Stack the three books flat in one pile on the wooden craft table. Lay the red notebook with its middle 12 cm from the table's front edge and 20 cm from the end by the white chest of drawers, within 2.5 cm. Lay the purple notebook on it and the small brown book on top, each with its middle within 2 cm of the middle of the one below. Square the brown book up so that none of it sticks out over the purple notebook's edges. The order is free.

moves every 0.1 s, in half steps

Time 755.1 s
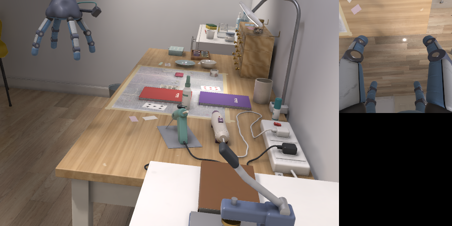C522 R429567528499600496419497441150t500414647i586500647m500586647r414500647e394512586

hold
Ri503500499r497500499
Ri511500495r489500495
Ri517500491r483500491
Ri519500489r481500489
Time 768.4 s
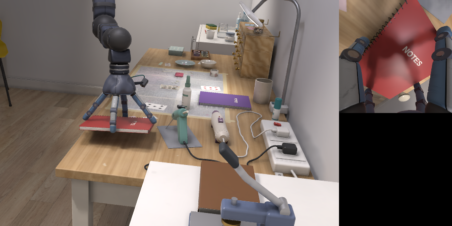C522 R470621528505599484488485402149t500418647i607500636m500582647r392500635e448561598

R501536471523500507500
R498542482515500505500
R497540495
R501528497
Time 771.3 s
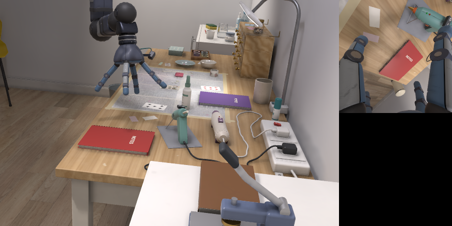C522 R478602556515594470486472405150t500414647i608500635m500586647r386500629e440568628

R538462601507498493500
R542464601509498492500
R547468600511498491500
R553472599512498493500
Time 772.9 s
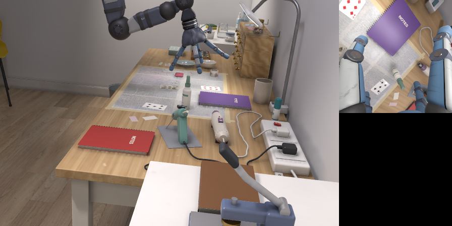C522 R541596622533594496489500401150t500414647i608500635m500586647r386500629e458566630

R608530529
R595530520502500496500
R580526514502500496500
R550518508
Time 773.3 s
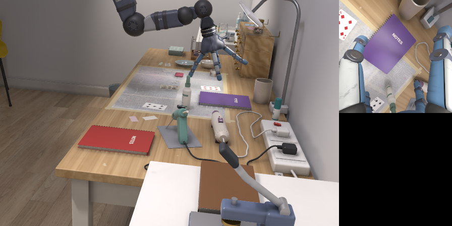C522 R559602626535594498489502401150t500414647i608500635m500586647r386500629e472562630

R524508504
R506502501501500497500
hold
hold
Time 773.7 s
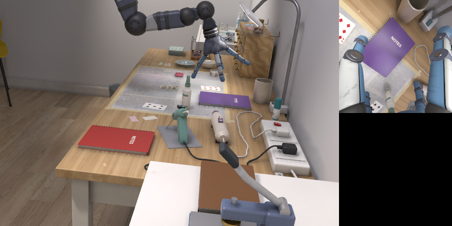C522 R561602626536593498489502401150t500414647i608500635m500586647r386500629e473561630

hold
R500506500
R500518500e500518500
R500532500e502534499
R500536500e502540499
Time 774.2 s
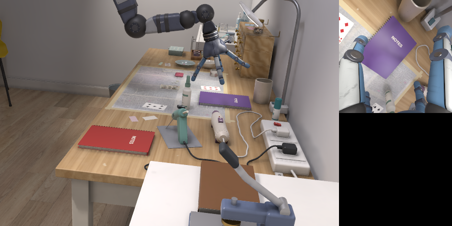C522 R561606626536593498489502401150t500414647i608500635m500586647r386500629e473564630

R502528499e502530499
hold
hold
hold
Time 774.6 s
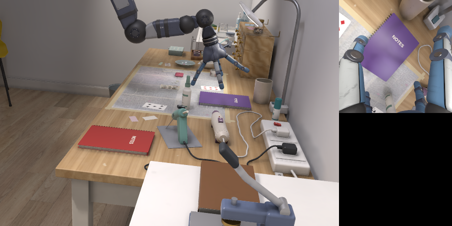C522 R561609626537593498489502401150t500414647i608500635m500586647r386500629e473568630

hold
hold
R511516510500500504500
R524534520502498511500
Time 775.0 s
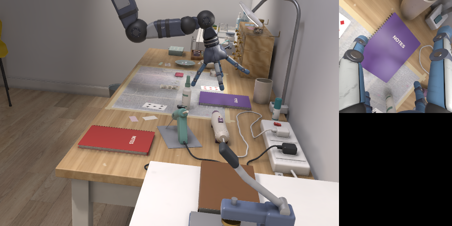C522 R562612627534594498489502401150t500414647i608500635m500586647r386500629e474568630

R532542525503498519500
R529546524503500527500
R523546518502500529500
R517546513501500528500
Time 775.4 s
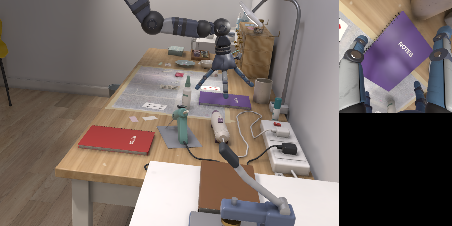C522 R568622631516599500489502401150t500414647i608500635m500586647r386500629e489559632

R508548509500500519500
R503548505499500510500
R496542500500500504500
R499528498
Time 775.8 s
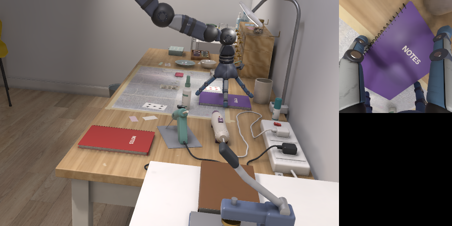C522 R568631632508600500489501401150t500414647i608500635m500586646r386500629e498551632

hold
R500504500
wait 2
Rt500502500i507500494m500497500
Rt500505500m500494500
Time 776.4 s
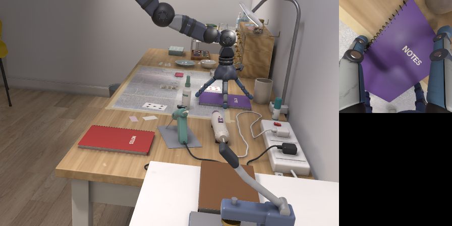C522 R568632632509600500489501401150t500414647i609500634m500587646r386500629e498551632

R500500500
Rt500504502m500492503
Rt500515504i499500500m500476506r503500503
Rt500526505i496500503m500459506r506500505
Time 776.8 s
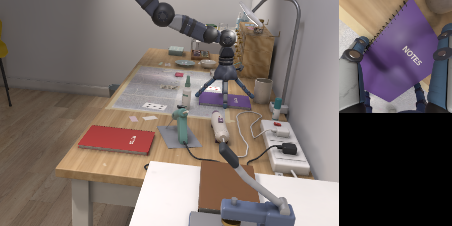C522 R568632632509600500489501401150t500417647i612500632m500584646r386500629e498551632

Rt500530505i494500505m500453505r506500505
Rt500530504i495500504m500452504r506500505
R501498502i496500503r506500505
R499484503
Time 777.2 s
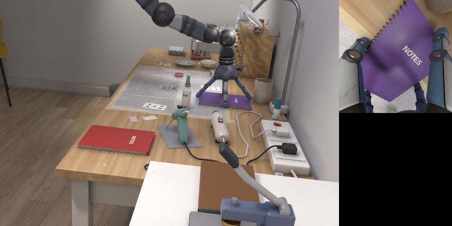C522 R568632632508600500489501401149t500418647i604500638m501583646r389500632e498551632

R498466501501500497500i497500502r506500505
R490454506501502487500r506500505
R478446514501506478500
R460452523502508470500i498500501r507500506
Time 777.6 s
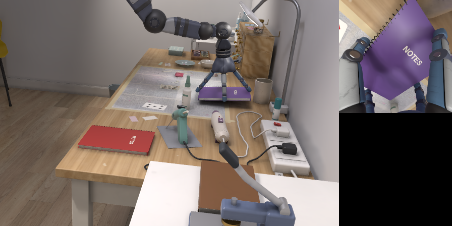C522 R566623634516599500487502401149t500418648i603500639m501583646r391500634e488559632

R455456531505510466500i497500502m498453503r509500506
R436462541507512474500
R424462552512516485500i495500503r506500505
R415466561514518496500i497500502
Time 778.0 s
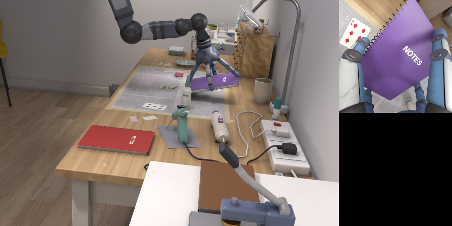C522 R553615642534594503479511403149t500418648i602500639m501583646r391500634e466571635

R412472563514518500500
R409480562515518505500i497500502
R407486563514518508500
R410490564514518508500
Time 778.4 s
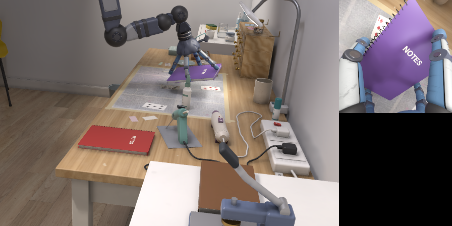C522 R533611655533594508465520408149t500418648i602500640m500583646r390500634e451575636

R411492561514516508500
R423496554513512506500
R440498543510508505500
R465500527
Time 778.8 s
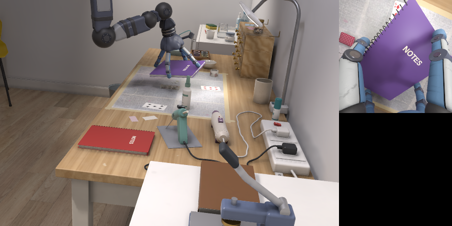C522 R516610667530594513456526414149t500418648i601500640m500583646r390500634e441576633

R488500510502502503500
hold
hold
R501498502
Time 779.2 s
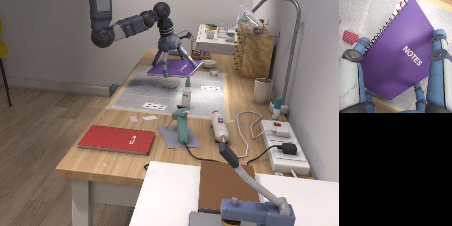C522 R515610668529595514455526415149t500418648i601500640m500583646r390500634e440576633

B498498501
B495495502
B490490504
B486486506
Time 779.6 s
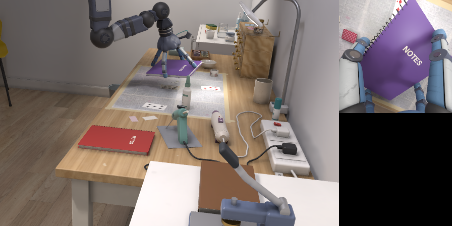C522 R514610666529595514455526415149t500418648i601500640m500583646r390500634e439576631

B482481509
B478477511
B474473513
B470469514
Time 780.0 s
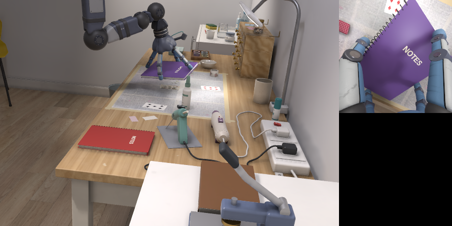C522 R508610656528595515458526413149t500418648i601500640m500583646r390500634e435576619

B467465515
Ri498500501m497452503r508500506 B464461517
B461458519
B458456520
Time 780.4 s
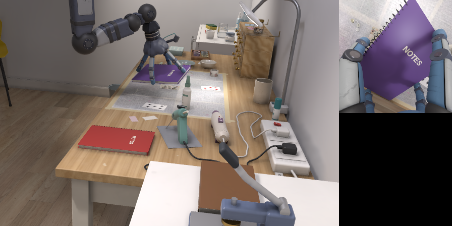C522 R499610638528595516462526411149t500418648i602500639m500583646r391500634e428576597

R500498500502500499500i495500503m498452503 B456453521
R500498500 B454451522
B452449523
B451447524
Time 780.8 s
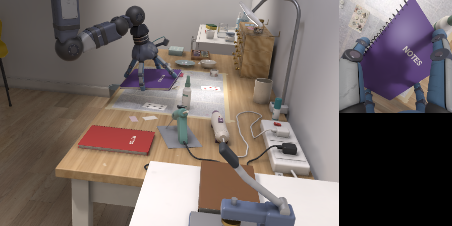C522 R489610616527595519468527409149t500418648i601500640m500583646r391500634e420576570

B450446524
B450446524
B449446524
B449445525
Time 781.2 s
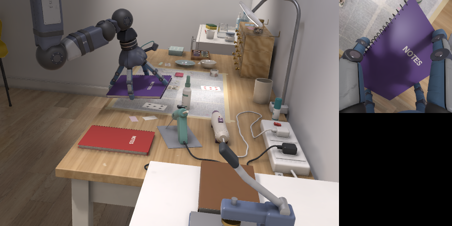C522 R480610589525595520475527407149t500418648i601500640m500583646r391500634e415576539

B449445525
B451446524
B452448523
B453450522
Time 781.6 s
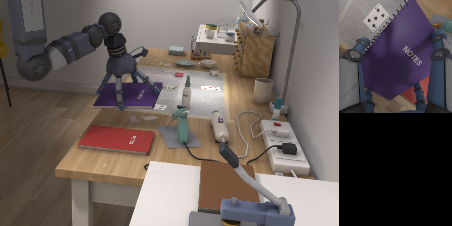C522 R473610566524595522481527406149t500418648i601500640m500583646r391500634e411576508

B454452522
B457454521
B460457520
B462460518
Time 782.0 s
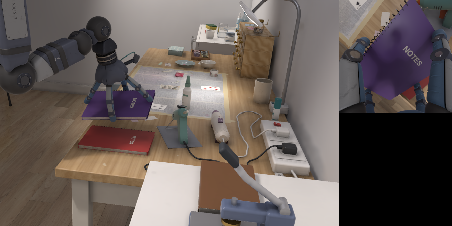C522 R468610542523595523487527405149t500418648i601500640m500583646r391500634e410576480

B465463517
B468466515
B472470513
B476474511
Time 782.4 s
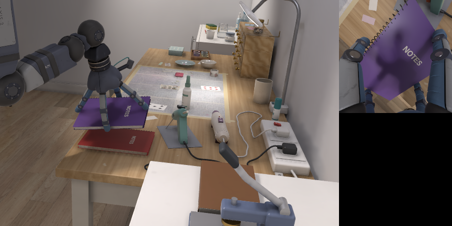C522 R465610521521595525492527404149t500418648i601500640m500583646r391500634e410576460

B480479510
B483483508
B487487506
B492492504
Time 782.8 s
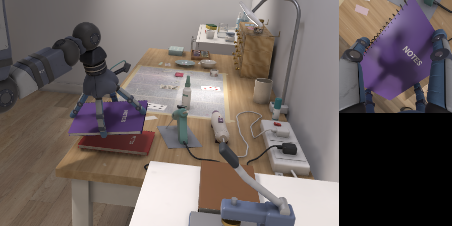C522 R464610512521595525494527404149t500418648i601500640m500583646r391500634e411576449

B497497502
hold
hold
hold
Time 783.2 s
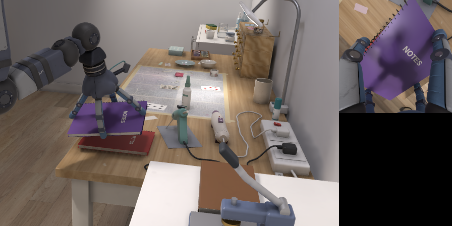C522 R464610511521595525495527404149t500418648i601500640m500583646r391500634e411576448

hold
R510508512496502505500
R520518528488502510500
R527524542482502516500
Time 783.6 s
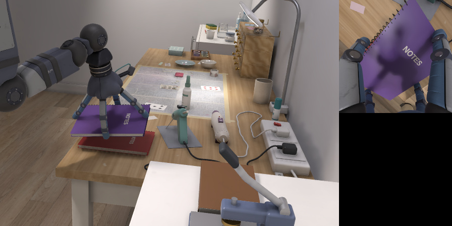C522 R467613515516597520493521402149t500418648i601500640m500583646r391500634e415576453

R525528543477502519500
R519532538475502520500
R514536529478502518500t501529503m498451503
R508544516484502512500
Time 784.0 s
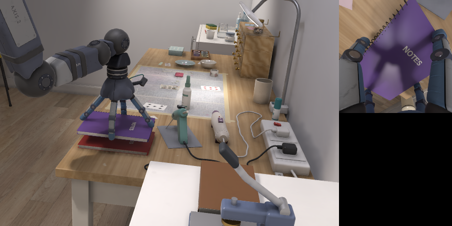C522 R470621522502600503489503401149t500418647i601500640m500583647r391500634e427571468

R503546508490500506500
R499538503
R500526500500500500500
R502512499
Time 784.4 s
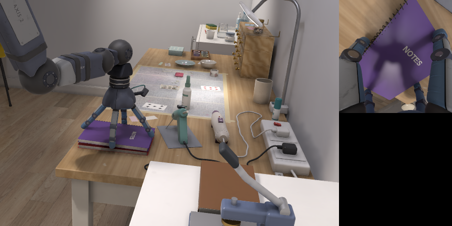C522 R470628522501600500489500401149t500418647i602500639m500583647r391500634e428570470

hold
R499504498499500503500
hold
hold
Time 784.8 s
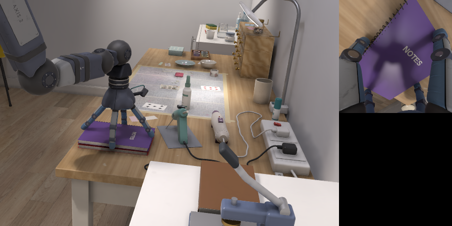C522 R470628523502600500489500401149t500418647i602500639m500583647r391500634e428571470

R500498500500500500500
hold
hold
hold
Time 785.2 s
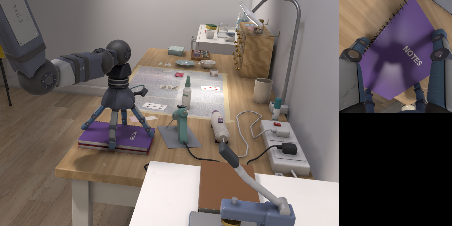C522 R470628522502600500489500401149t500418647i602500639m500583647r391500634e428571470

R500498500499500503500
Rt500527504m497454504r504500503
R500502500500500500500t501513503i498500501m499478505r503500503
Rt500501500i501500500m501500500r501500500
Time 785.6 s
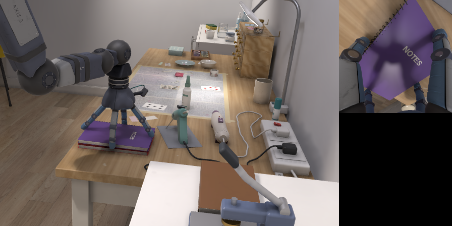C522 R470628523502600500489500401149t500418647i602500639m500583647r390500633e428571470

Rt500499500i500500501m500501500
hold
Rt500500501m499500501r498500499
Rt500499501i496500502m499500501r498500499
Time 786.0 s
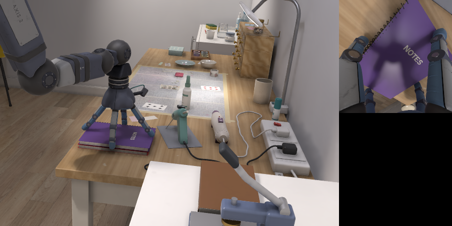C522 R470628523502600500489500401150t500415647i602500639m500586646r392500635e428571470

Rt500498500i496500502
Rt500499500i495500503r498500498
R499494498500500504500i495500503r499500499
R498480497i503500498
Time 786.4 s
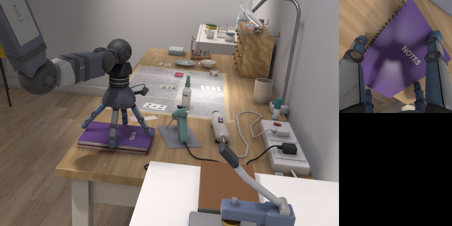C522 R471627522502600500489501401150t500414647i596500643m500586647r391500634e428571470

R499466491504498502500i504500496r501500501
R500454481510496494500i508500495r499500499
R505458466518496484500i514500490r497500498
R509470454524494478500i511500492r496500496
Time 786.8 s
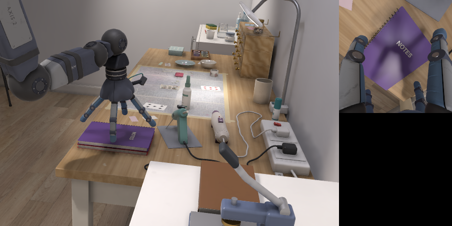C522 R471618518509599510492511401150t500414647i605500637m500586647r389500632e424573464

R518476442523492476500i506500495r496500497
R524476433517490475500i505500496
R534476422505488478500i506500495r498500498
R542476412494486483500i505500495
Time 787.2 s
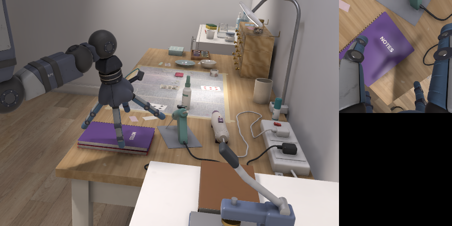C522 R477613503523595521503520402150t500414647i613500631m500586647r386500630e414576451

R551474409487484487500
R552472406485484491500i502500498
R553472408483484492500i502500498
R554470409480482491500
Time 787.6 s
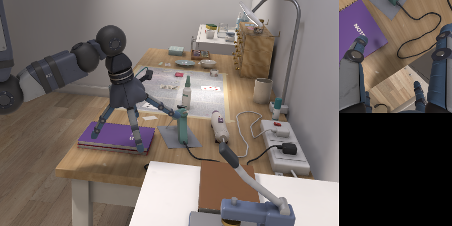C522 R488607483528595514517510402150t500414647i611500632m500586647r386500629e415576449

R556470408480482491500
R558470409481482493500
R558470409481482496500i503500498
R557468410481482496500
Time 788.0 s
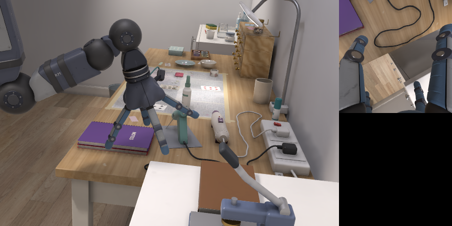C522 R500600463531595506530496405150t500414647i611500632m500586647r386500629e422575449

R557468410481482496500i504500496
R557470410482482497500
R559468410482484497500
R557468410482484497500
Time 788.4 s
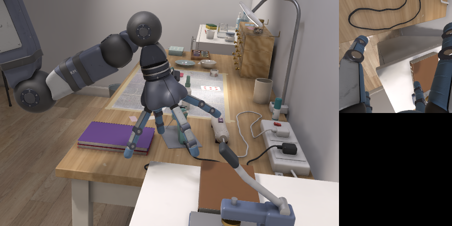C522 R512594444533594498542484411150t500414647i614500629m500586647r386500629e434572447

R555468411485484498500
R555468411485484498500
R555468411485486498500
R552468413486486500500
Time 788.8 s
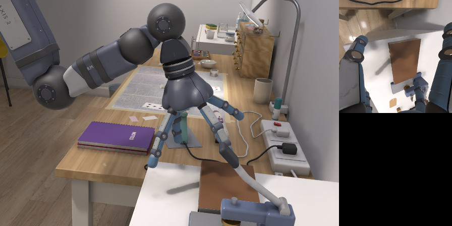C522 R524587425534594492552474419150t500414647i614500629m500586647r386500629e446567440

R545472422488490500500
R536478437491492501500
R520488461493496500500
R509494485
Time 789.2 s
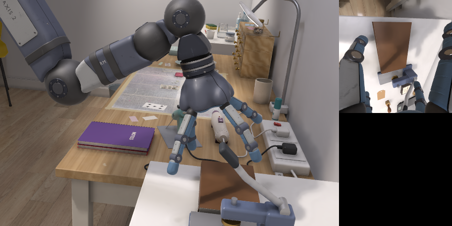C522 R530583413535593489556470423150t500414647i614500629m500586647r386500629e454562434

hold
hold
hold
Rt500498499m500502499
Rt500490494m500510495
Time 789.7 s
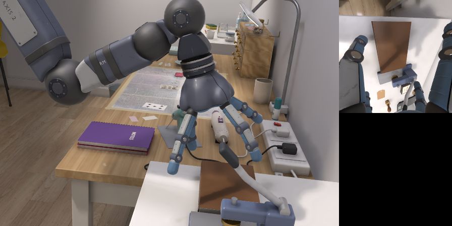C522 R530583413535593488556469423150t500413646i614500629m500587646r386500629e455562434

Rt500481488m500520489
Rt500478483m500524484
Rt500483485m500519486
Rt500491491
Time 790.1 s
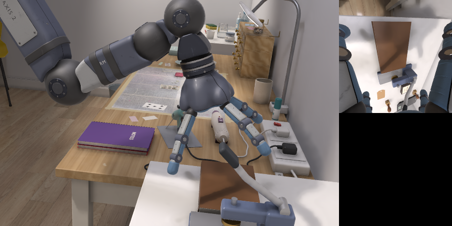C522 R530583413535593488556469423150t500389628i614500629m500611631r386500629e455562434

hold
Rt500498499
Rt500501501m500499500
R506508501502498503500t500505505i496500503m500495503r505500503
R515520502504498510500t500509508i491500505m500492505r509500505
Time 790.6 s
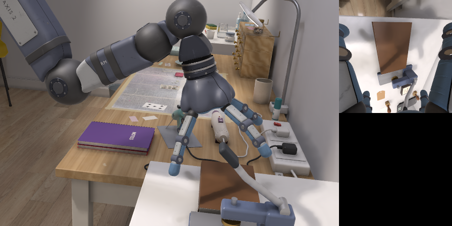C522 R531584413533594490557471423150t500391631i612500631m500609632r389500631e455562434

R523526502505500516500t500510508i489500506m500494503r511500506
R522528501508500523500i490500506m500495503r509500506
R517528501510500527500t500504503i497500501m500495503r504500502
R515528502509500530500i497500502m500496503r503500502
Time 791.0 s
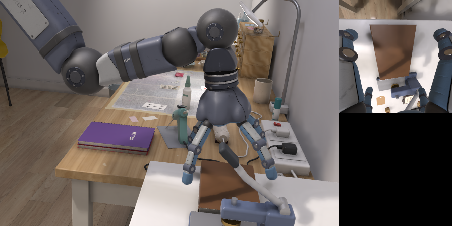C522 R535591414516599495561486422150t500399637i602500636m500602636r399500637e463555433

R513528501508498528500t500503502i493500504m500494504r507500504
R512530500508498523500t500501500i498500501m500499500r501500501
R504536500506500517500m501500500
R500540500i502500499m500501500
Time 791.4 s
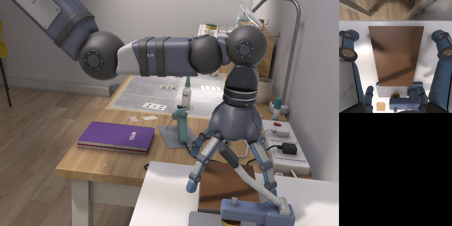C522 R536598414500600500562500422150t500401638i599500638m500600638r401500638e472547431

R500538500501500502500
R498530501
R500516500
hold
